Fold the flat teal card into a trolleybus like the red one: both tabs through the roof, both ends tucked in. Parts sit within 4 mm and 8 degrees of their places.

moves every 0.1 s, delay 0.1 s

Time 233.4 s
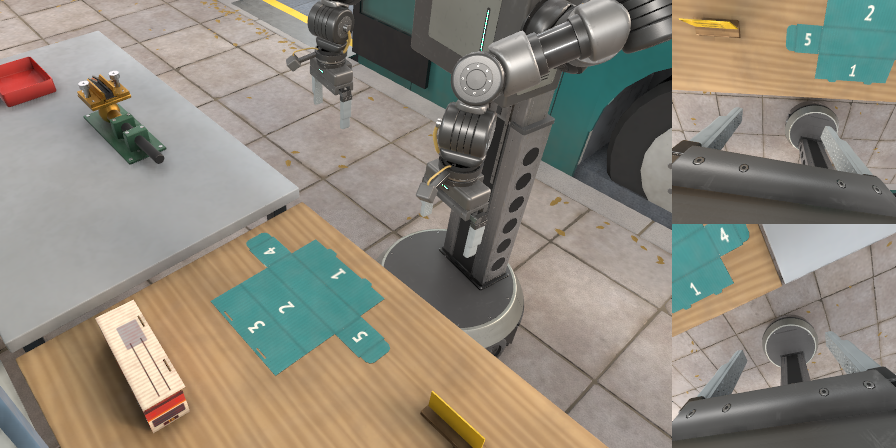C544 R501676526500600500449500586110e496566576 L553674426500600500449500586110e608574431

hold
B502500504
B506500514
B512500528
L500501498 B518501543
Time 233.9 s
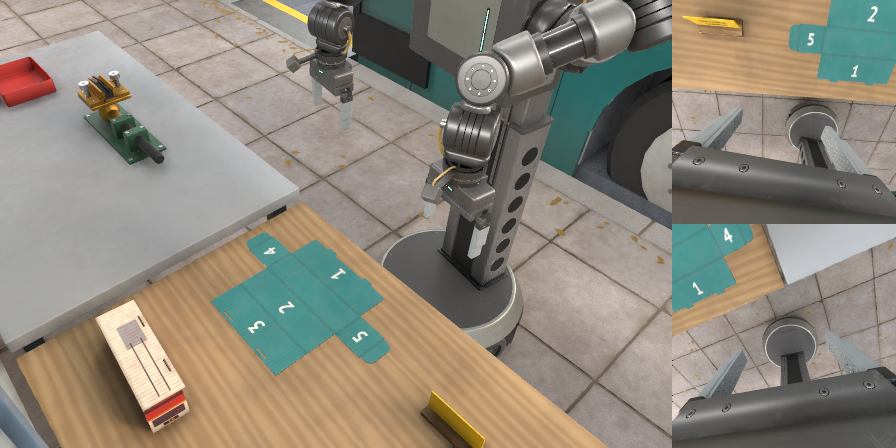C544 R501676522500600500445500584110e494566571 L557674423500600500446500584110e611574430

R500501497 L501501497 B523501556
B528502565
R501500498 B531502571
L501500500 B533502576
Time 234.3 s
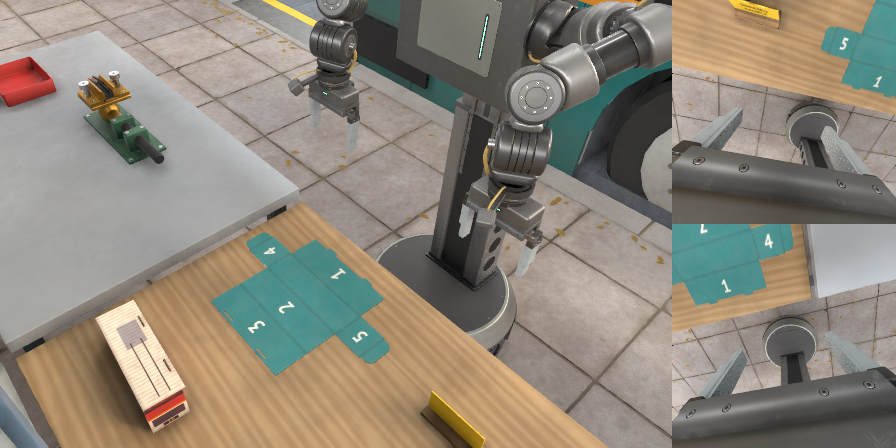C544 R504676497500600500431500573110e488566544 L577674410500600500431500573110e629574427

B533502576
B532502575
B531502573
B528502566
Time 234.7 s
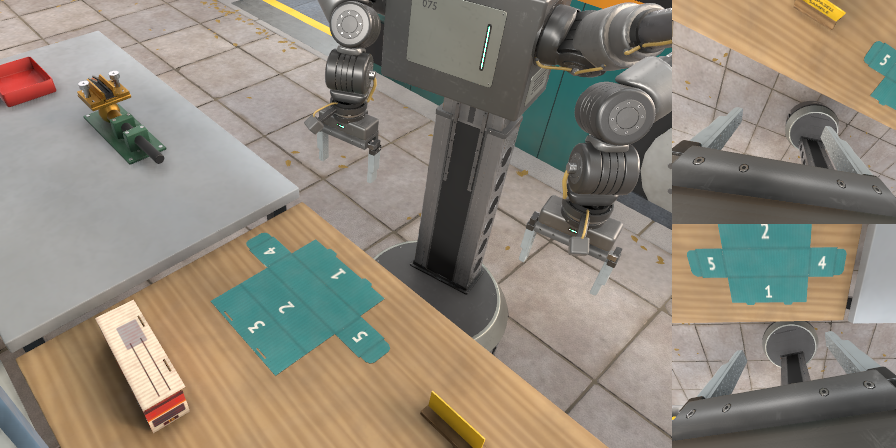C544 R512676468500600500417500556110e487566512 L602674400500600500417500556110e650574428

B524502556
B518501543
L499499502 B513501530
R499499503 L498499502 B507501515
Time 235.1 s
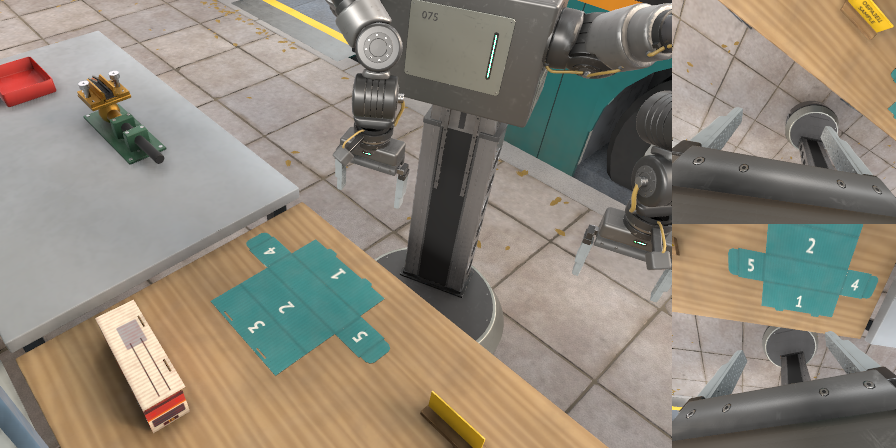C544 R521676452500600500410500544110e490566492 L619674396500600500410500544110e663574431

R498499503 L497498502
hold
L499499501
hold
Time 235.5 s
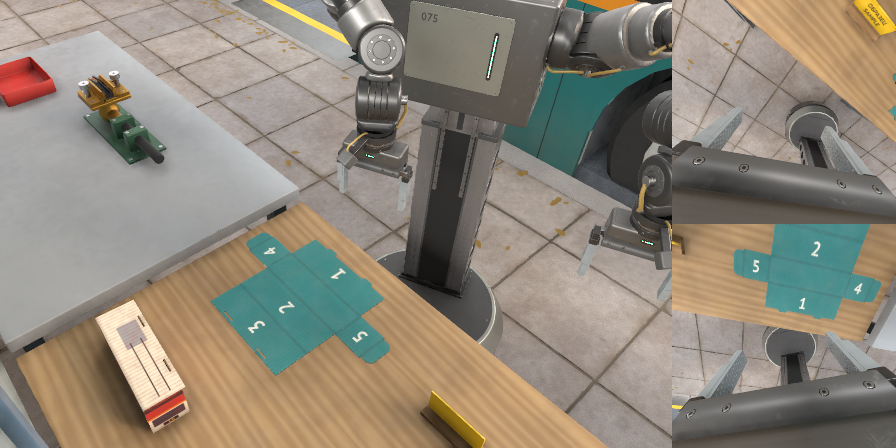C544 R521676452500600500410500544110e490566491 L619674396500600500410500544110e663574431

hold
B500500500
L501500500
L503499501500501500500
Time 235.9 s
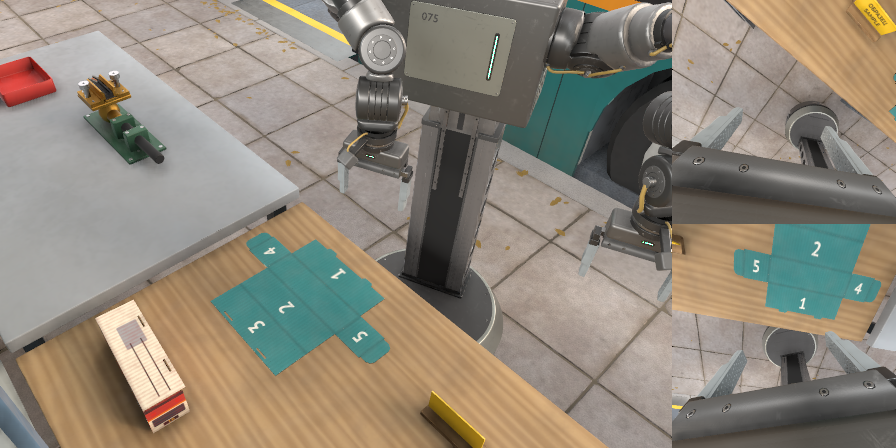C544 R521676452500600500410500544110e490566491 L620674396500600500410500544110e663574431

L507500500500501501500
L512501500501502502500e510499505
L517502500501503503500e513499507
L520503501501504503500e516499509
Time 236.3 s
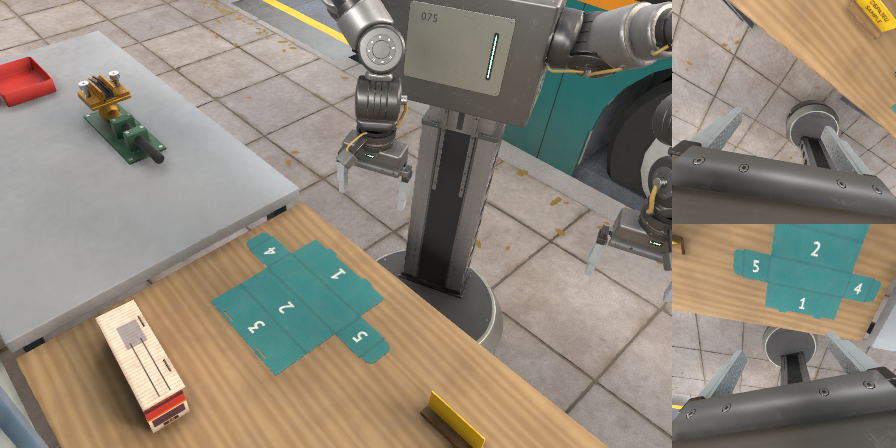C544 R521676452500600500410500544110e490566491 L624674396498600501411497546110e667574433

L522504502501505503500e520500510
L525505503501505504500e523502511
L527506505501506506500e526503513
L528509507501507507500e528505515
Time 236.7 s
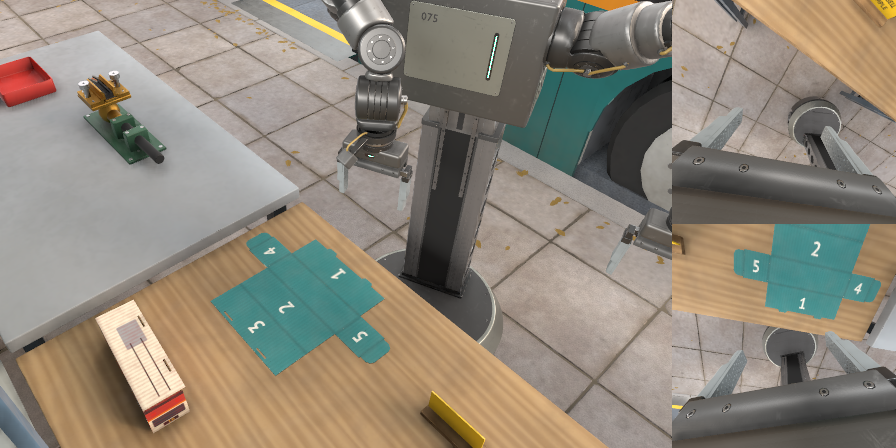C544 R521676452500600500410500544110e490566491 L634676397491600503416491553110e676575437

L529511509501508508500e530507516
L528513512500509509500e531510517
L526516515500510510500e532512518
L524519518500511512500e532516519
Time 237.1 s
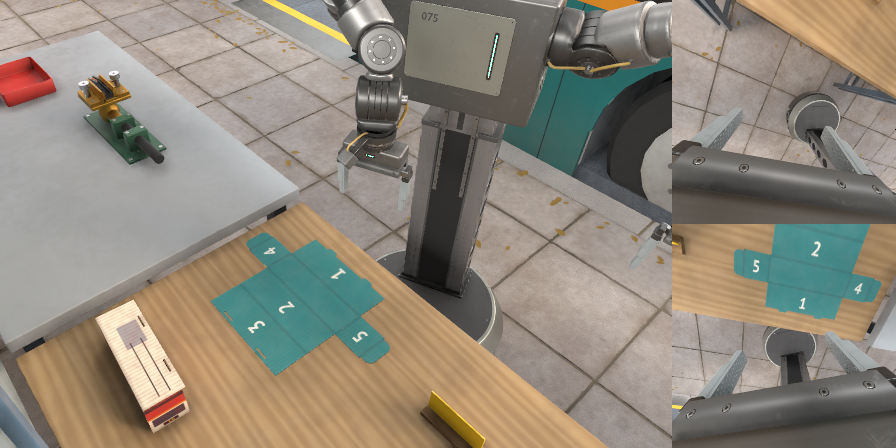C544 R521676452500600500410500544110e490566491 L646682402479598505425480563110e689579445

L520522521499512513500e532519520
L515524523498513515500e532523520
L508527525497512518500e533531520
L495528522498506521500e534543519
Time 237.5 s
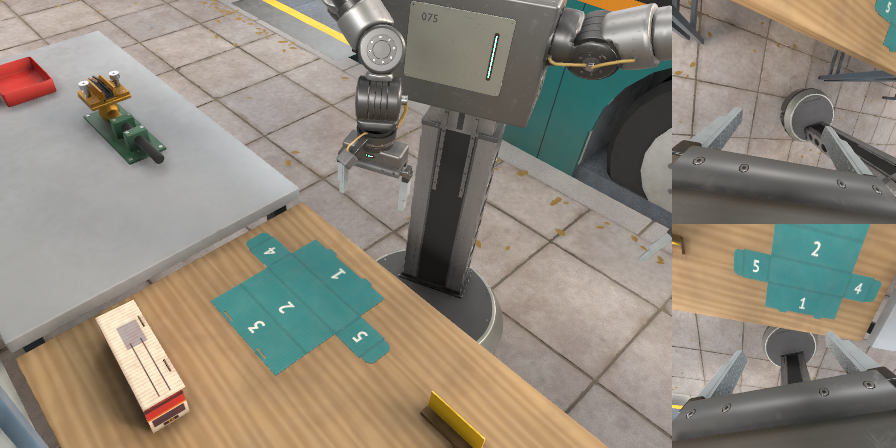C544 R521676452500600500410500544110e490566491 L652692412459591508443468576110e702589453

L480526515501499523500e533557517
L467523509503495524500e525563512
L457521507505496525500e517568507
L447518507505498526500e509572502
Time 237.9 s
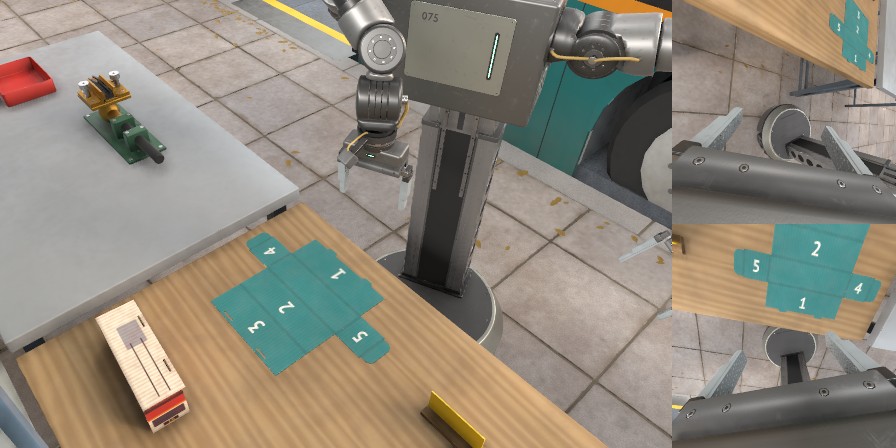C544 R521676452500600500410500544110e490566491 L640702417430571509456448573110e713614459

L439513506505501525500e498572497
L430508507504503525500e488570490
L426504509504505525500e479566486
L419496511503508525500e469562480
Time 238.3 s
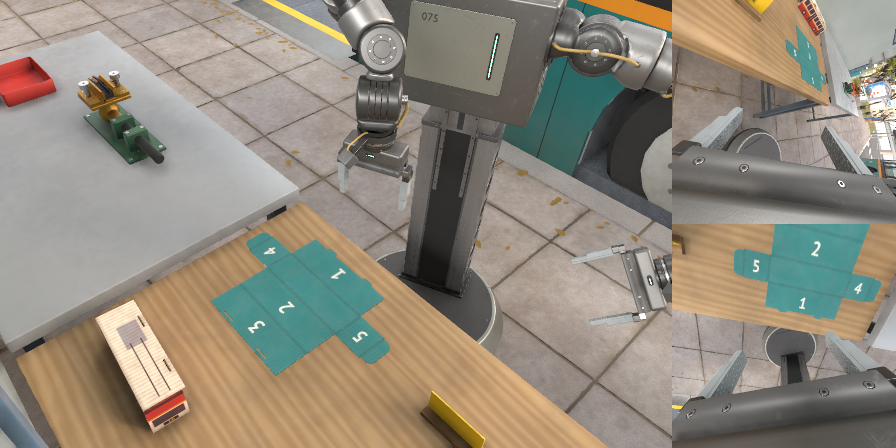C544 R521676452500600500410500544110e490566491 L613706419410540515481431570110e709643455

L416489514503510524500e461557476
L416482518503512522500e454550474
L417478521501513520500e447542471
L419482524497514516500e441532468
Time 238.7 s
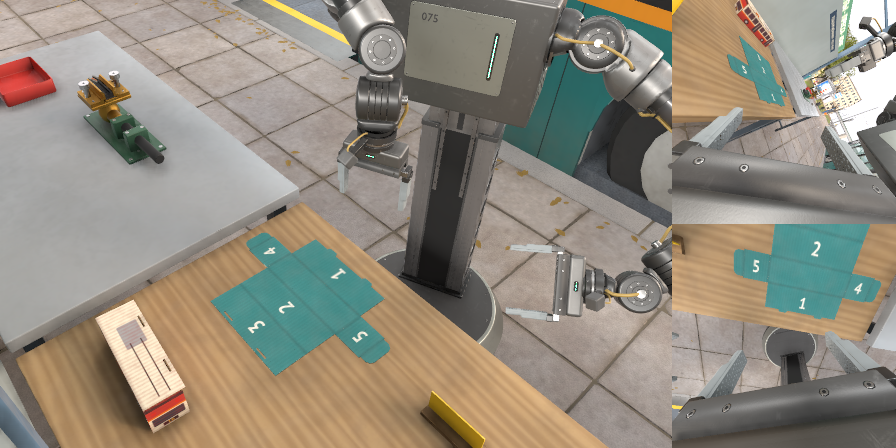C544 R521676452500600500410500544110e490566491 L577700426406509533517429568110e690665444

L427497521490514509500e439520467
L436510519484514502500e439509467
L443517517480513499500e440499469
L448517517479514498500e440491470
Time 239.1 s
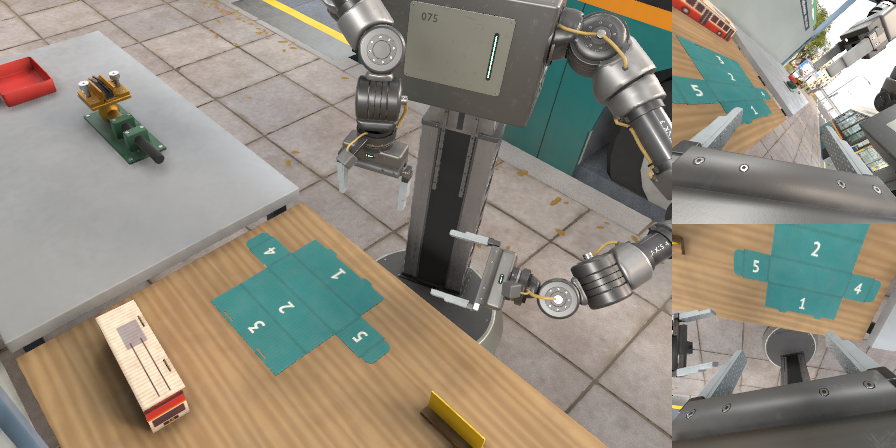C544 R521676452500600500410500544110e490566491 L546703435415513551538448576110e664670430

L455515516478514497500e443485473
L461514514477514497500e447480477
L466513511477515497500e447476480
L472512507477514496500e450474483
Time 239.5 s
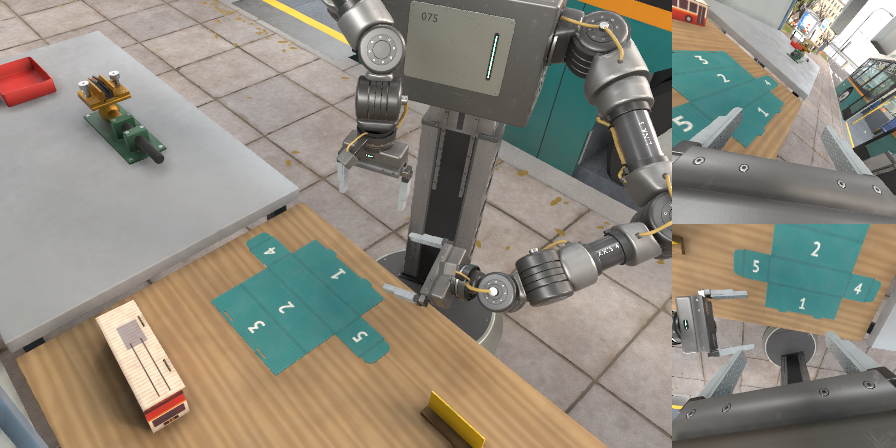C544 R521676452500600500410500544110e490566491 L532708440426531560552468580110e641663420

L477511504478513496500e455473487
L482509501479513497500e460472490
L485507498481512497500e463473493
L488506495482511497500e467474495
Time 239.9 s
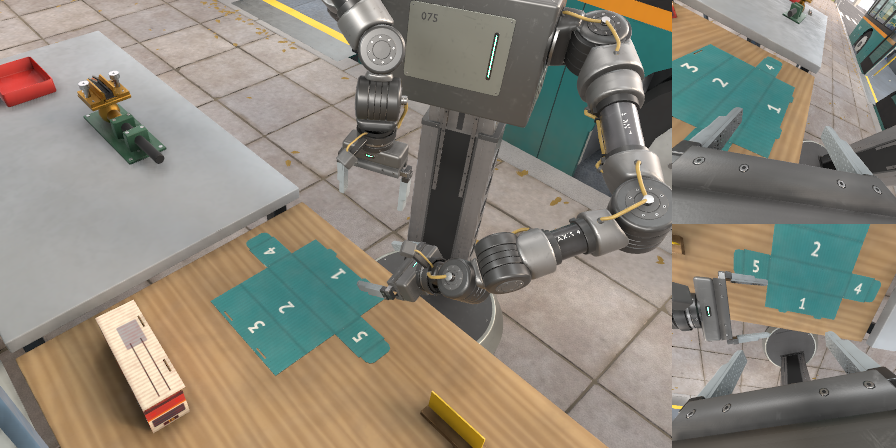C544 R521676452500600500410500544110e490566491 L523712440440552560565489575110e624652415

L491505494484509497500
L493504493486508497500
L495502493488506498500
L496501494491505498500
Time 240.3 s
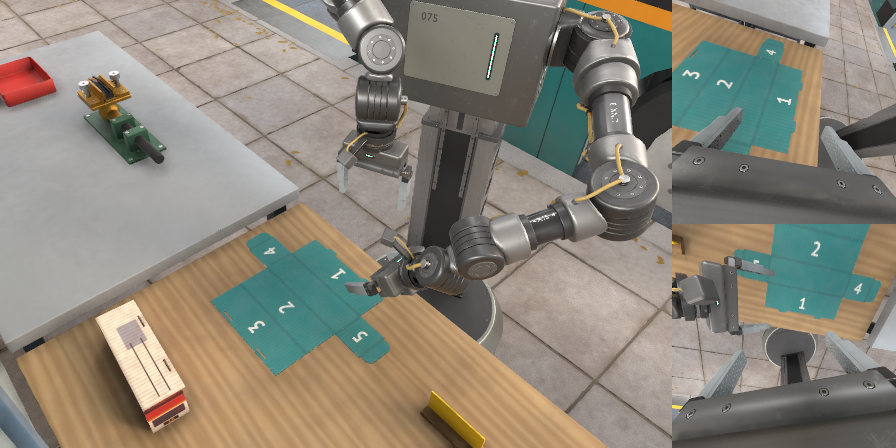C544 R521676452500600500410500544110e490566491 L520714437449566554574501568110e614643414

L498501496494504498500
L498500497496502499500
hold
hold
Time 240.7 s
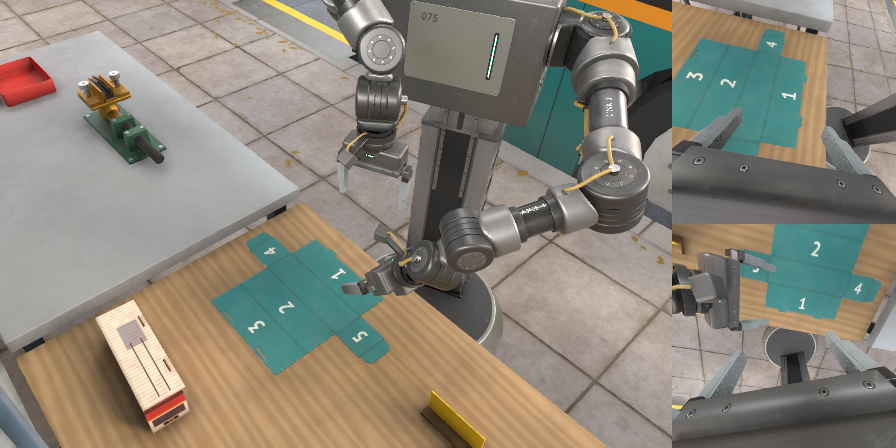C544 R521676452500600500410500544110e490566491 L519714436452571552576504565110e611641414

hold
R497503499499512500500 L500500500
R494507497497526499497 L500502501
R491510495496540498500 L500504501
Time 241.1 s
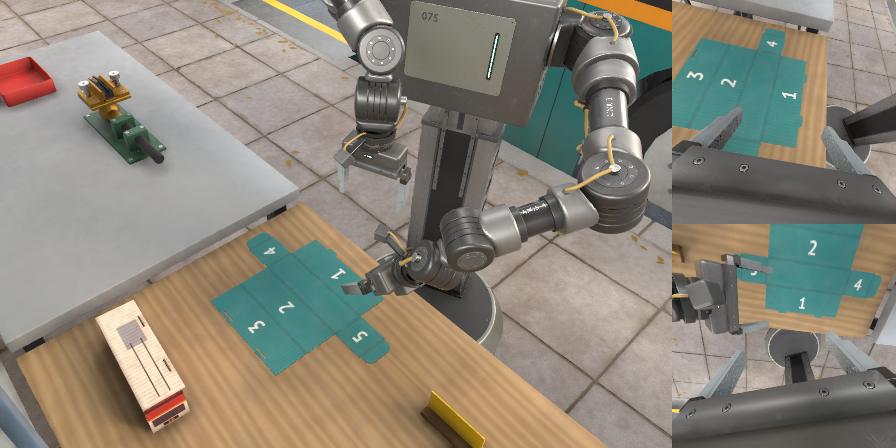C544 R520678451500600498419501559107e488567490 L520714436452571552576504565110e611641414

R488513493495549497500e471522496 L500504500
R487514493494553495500 L500504500
R487514493495554494495 L500505500
R488513493495554492500 L500505500
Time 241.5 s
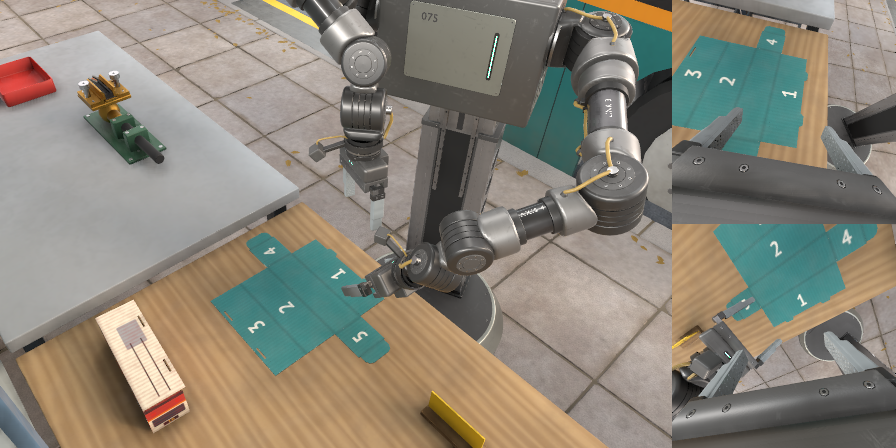C544 R515683448503599490480510597102e476576489 L519716436452571552576504565110e611642415

R488513493496554491500 L500504500
R488514493496554490500 L500504500
R488514493497554489496e479520503 L500504501
R488514493498554487500e478520505 L500504500
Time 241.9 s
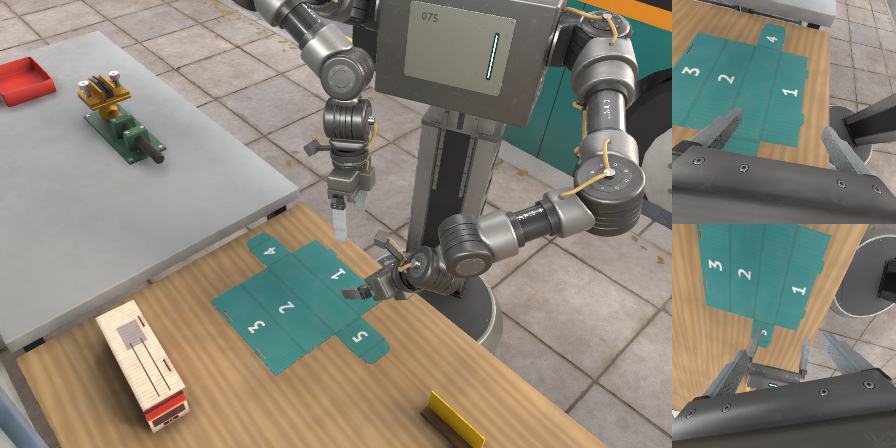C544 R510689445506598482555512582098e466585490 L519718436452571552576504565110e610643415

R488513493498553485500e477521506 L500504500
R488513493499553484500 L500504500
R488513494500552484496 L500504501
R488514494501551482500 L500505500
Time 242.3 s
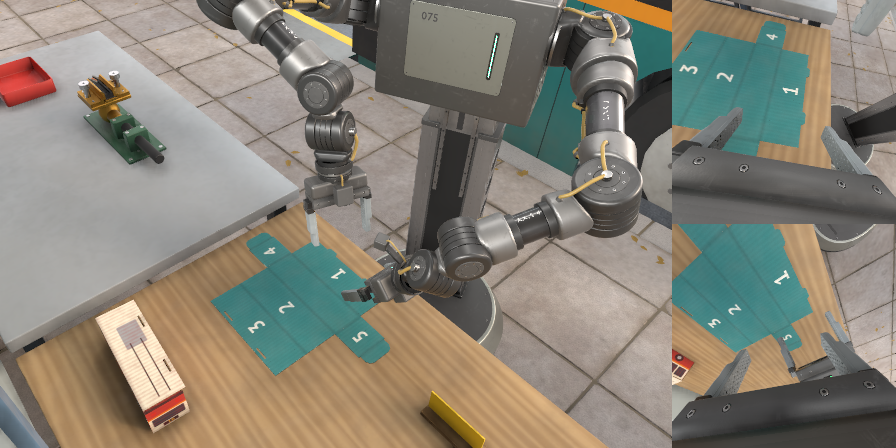C544 R505695442511596475598495520094e456595492 L519720436452571552576504565110e610644415

R489513493501551481500e478525511 L500505500
R488514493502552480500e480525511 L500505500
R489513493503550479496e481525512 L500504501
R489513493504550478500 L501504501
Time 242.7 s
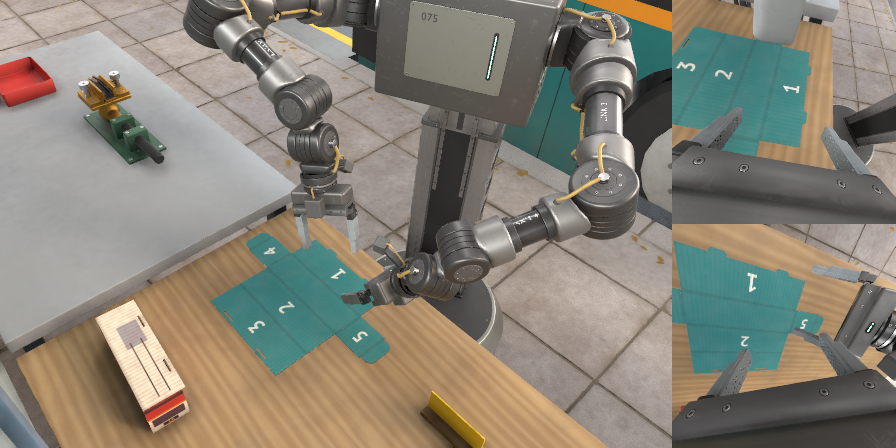C544 R500700439517593468581468450090e448606497 L519722436452571552576504565110e609645416

R489513494505550477500 L500505501
R489513494506549476500 L500504500
R489515494508548475495 L500504500
R489518494509548474500e487530514 L500504500
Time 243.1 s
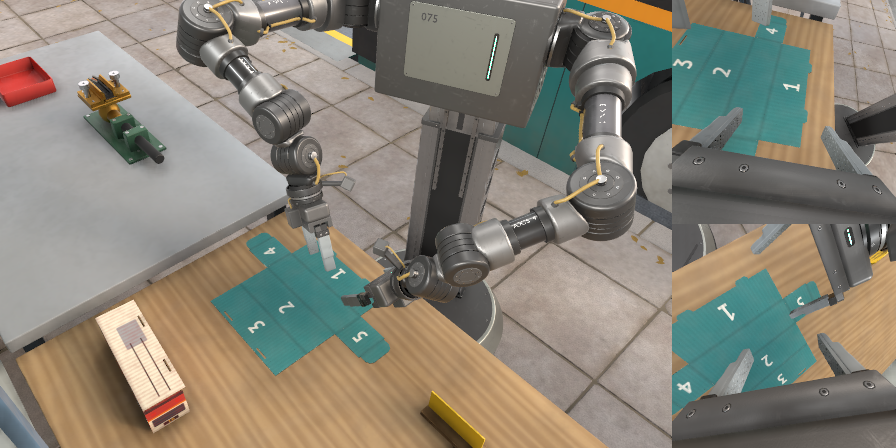C544 R496706436523590462515459410085e440618503 L519724436452571552576504565110e609647416

R488523493509547473497e487533517 L500505500
R485533491510545471500e489541518 L500504500
R482541491511543470500e492547518 L500504500
R484539492510535475500 L500504500
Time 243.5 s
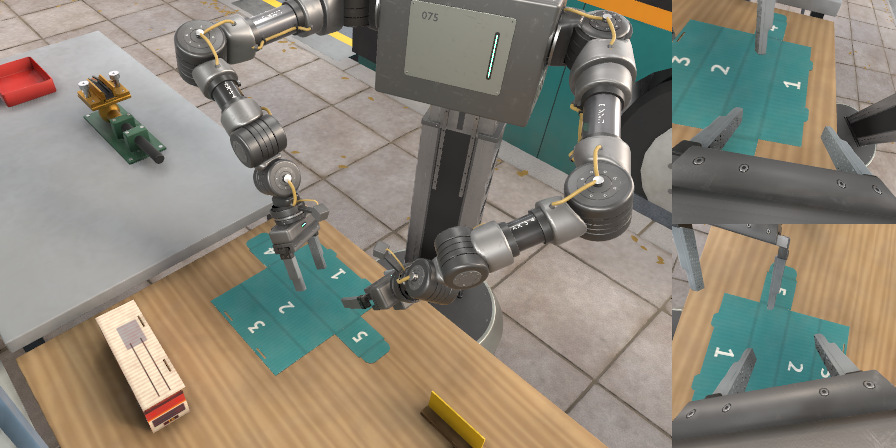C544 R490719433532585458443482420082e436635510 L519725436452571552576504565110e609648416

R489530494508526481500
R495516497505515489500 L501501500
R499505500502505496497
R500499500500500500497
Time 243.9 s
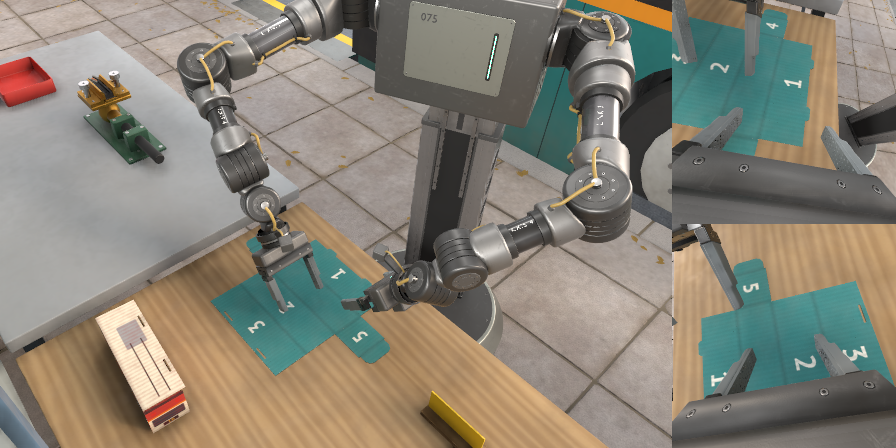C544 R487727431537582456423500436079e436643512 L519726436452571552576504565110e609648417

hold
R500500500
hold
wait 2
R500508500 L498508499
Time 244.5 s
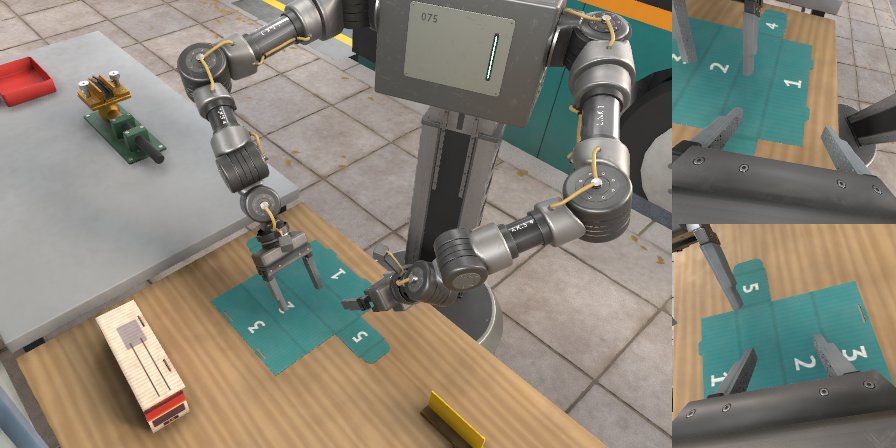C544 R487727431537582456424500435079e436643512 L519726436452571552576504565110e609648417

R500517500 L497515497
R500520500 L496518497
R499515500 L496514497
R500511500 L497511498
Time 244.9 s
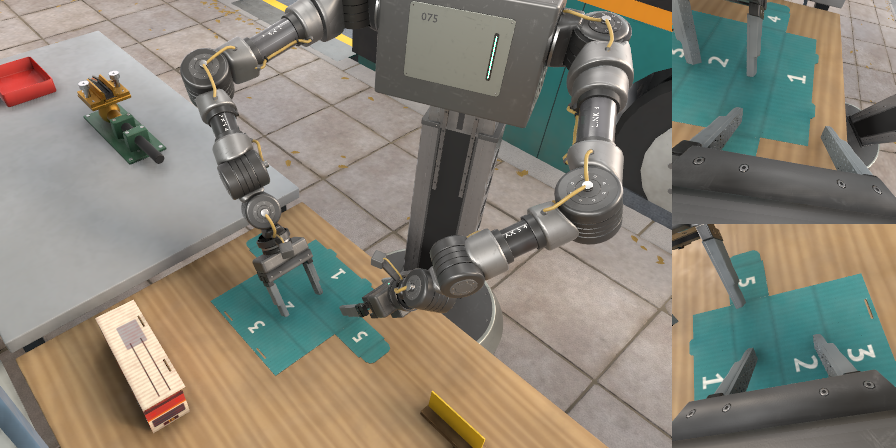C544 R487733431537582457424500435079e437648512 L518732435452571552576504565110e605652419

R500509500 L497507497
R501509500 L495503496
R501511500 L494502494
L493501493
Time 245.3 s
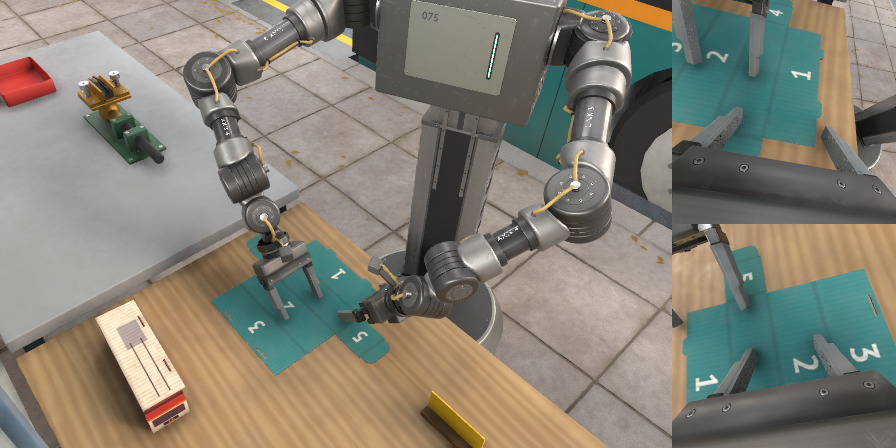C544 R486734431537582456424500435079e438648512 L517734435452571552576504564110e602652420

L493500494
L495498496
L495495496
L495491495
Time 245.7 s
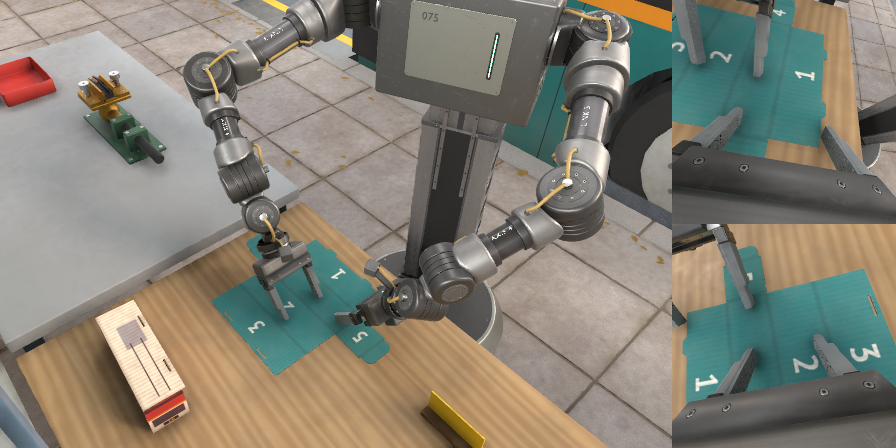C544 R486734431537582456424500435079e438649512 L516733434453571553577503564110e600652420

L495489495
R501511501 L494487494
L493486494
L491485493
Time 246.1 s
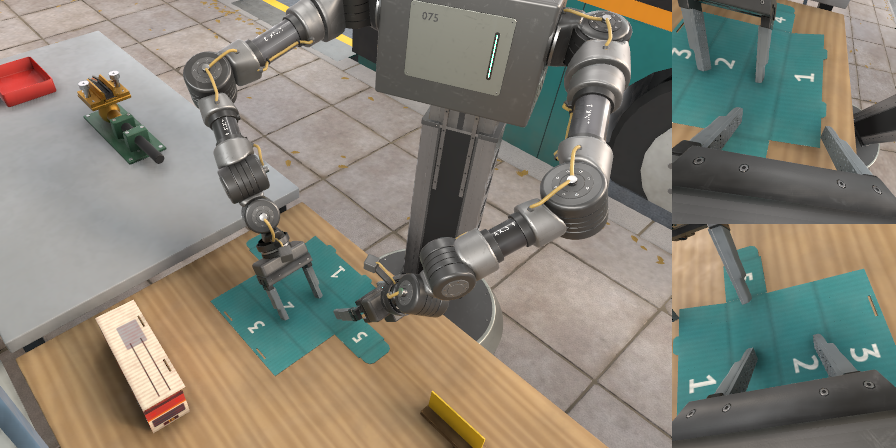C544 R486734431537581456424500436079e438649512 L515728433453571552577503564110e601649419

L492487493
L498494499e505493496
L506501505
R501511501501500501500 L511511508500500501500
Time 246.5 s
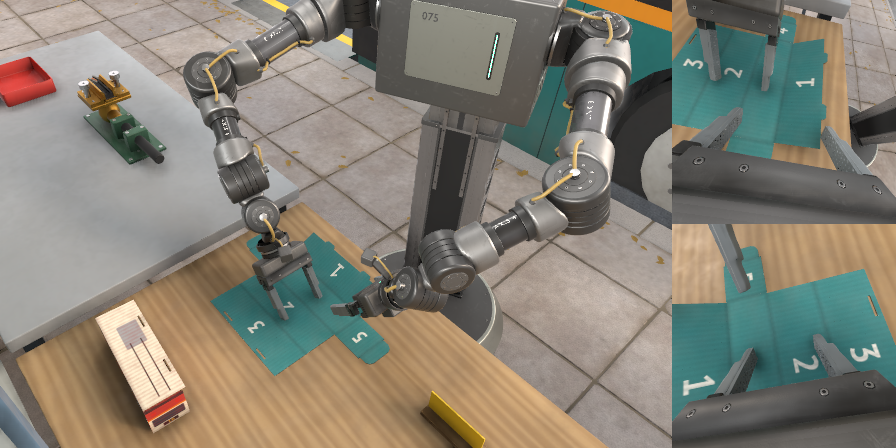C544 R486734431537581455424500436079e438649512 L515725433453571552576504564110e602646418

L509516506
L504518502
L498516498
L494510495
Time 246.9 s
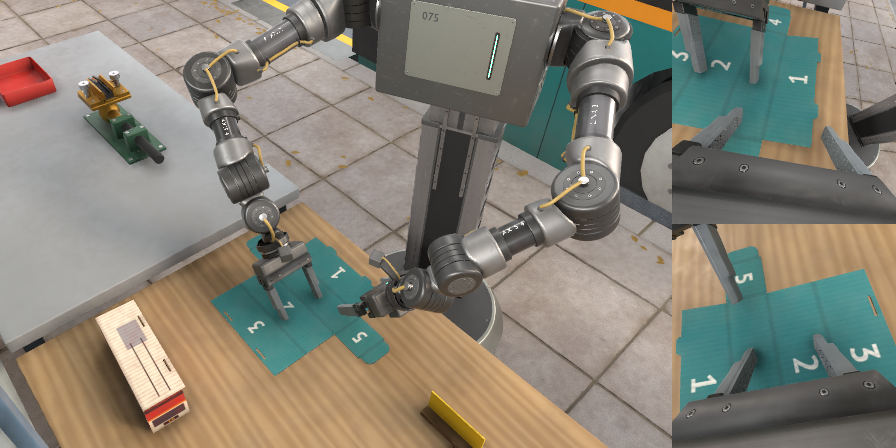C544 R486734431537581455424500436079e437649512 L518731435452571552576505564110e604651419

L492503493
L492493492
L492484493
L489479490
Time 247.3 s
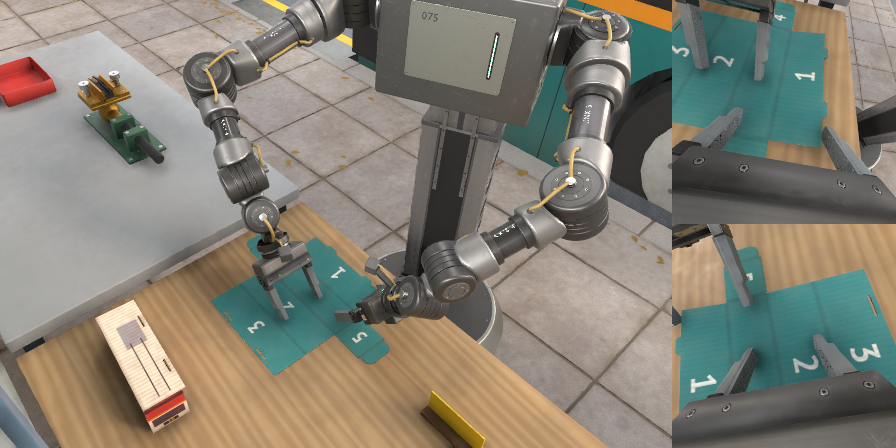C544 R486734431537581455424500436079e438649512 L515731433453571553577504564110e601649419

L487481488
L485484486
L483487486
L486498487
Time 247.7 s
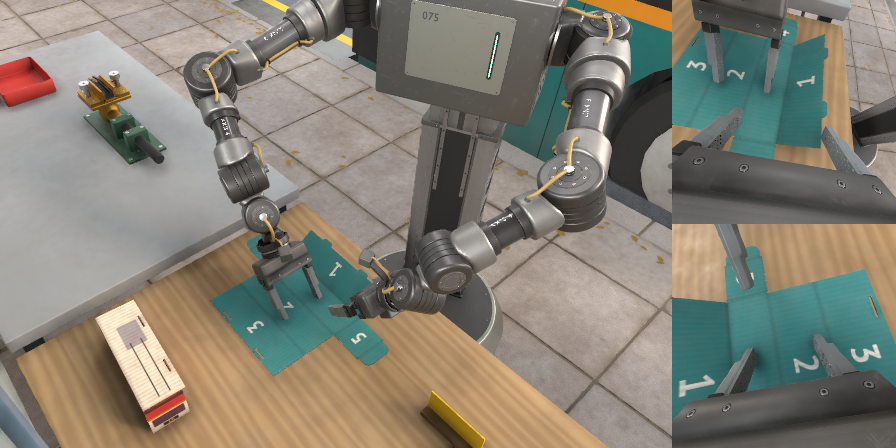C544 R486734431537581455423500436079e438649512 L512722430453570553577503564110e596644420

L490508490500499500480
L495514494501499499500
L498517497501499499460
L501519499501499498460
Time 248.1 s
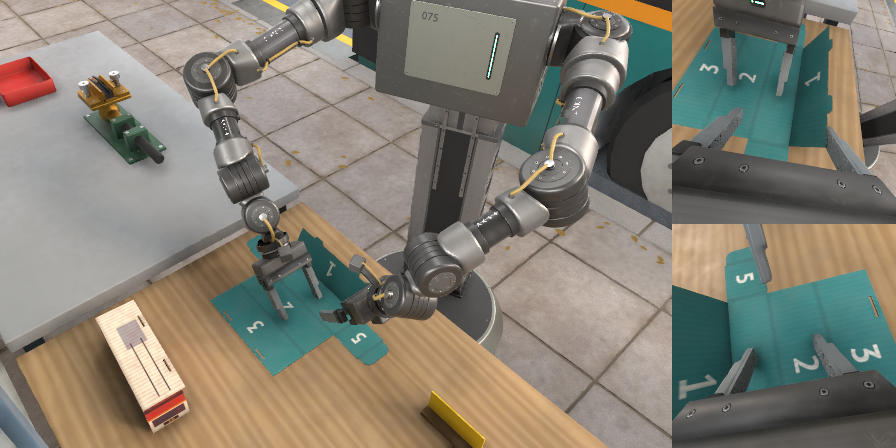C544 R486734431537581455423500436079e438649512 L509725427453570554577502564101e590647423

L503519502501500498460
L505516504500500499467
L507513505500500500460
L508509505
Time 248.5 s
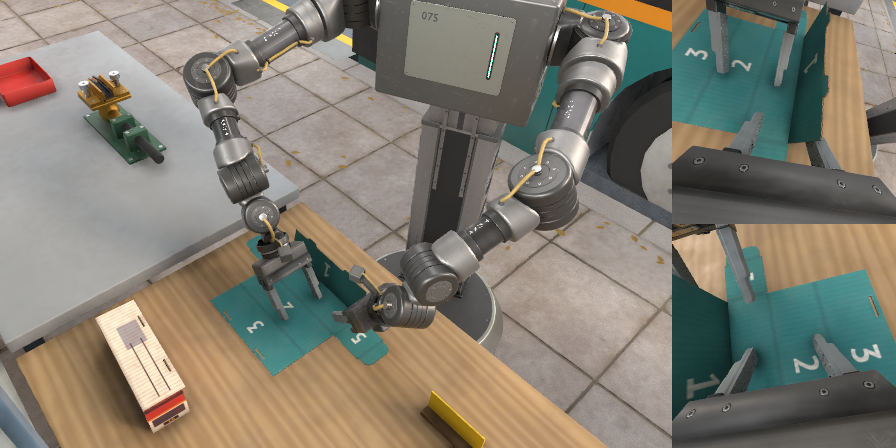C544 R486734431537581455423500436079e437649512 L511732429454571554577500564043e591650424

L506506505500500500464
L504504503
L501503501
hold
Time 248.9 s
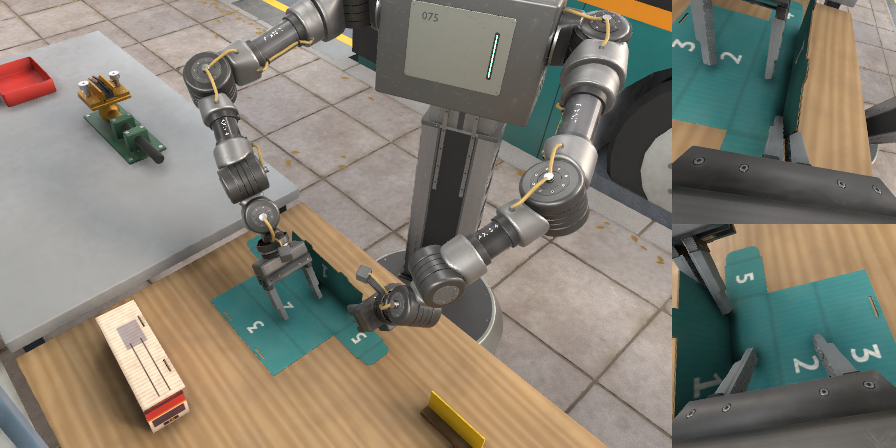C544 R486734431537581455423500436079e437649512 L513733430454571553576501565002e594651423

hold
L502503502
hold
hold
R501502501 L502501501
